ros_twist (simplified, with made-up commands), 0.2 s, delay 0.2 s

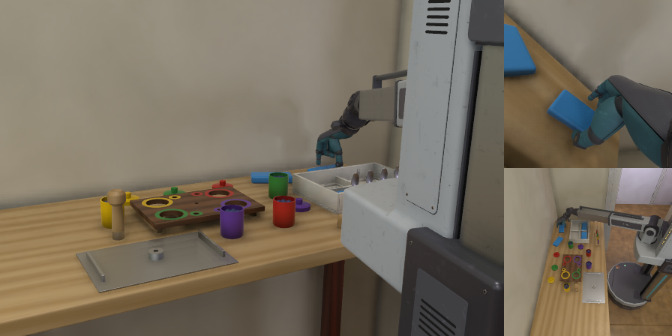R 905 -140 32, 4 1 -100, 96 28 4, 42, tips 15 6 122, 15 88 122, 7 36 87, -8 31 78, -18 32 70. Base. Camera -598 592 464, 92 -30 -26, -31 -95 2

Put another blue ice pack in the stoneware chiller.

twist: {linear: {x: 0.000, y: 0.000, z: 0.000}, angular: {x: 0.00, y: 0.00, z: 0.00}}
gripper: {position: 0.035}
thumb: {thumb_x: 0.000, thumb_y: 0.000, thumb_z: 0.000}
index: {index_x: 0.000, index_y: -0.018, index_z: -0.002}
middle: {middle_x: 0.000, middle_y: 0.000, middle_z: 0.000}
ring: {ring_x: 0.000, ring_y: 0.000, ring_z: 0.000}
little: {little_x: 0.000, little_y: 0.000, little_z: 0.000}
cmd_vel: {linear: {x: 0.000, y: 0.000}, angular: {z: 0.00}}
